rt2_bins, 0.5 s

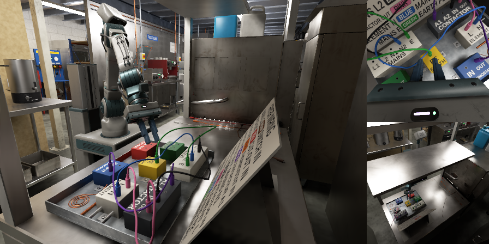R 532 -334 126, 53 -28 -80, -50 -86 -3, 21. Base. Camera 865 -839 356, -39 88 -28, 91 41 1

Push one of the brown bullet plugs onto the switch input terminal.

0 136 204 171 189 136 109 207 128 128 128
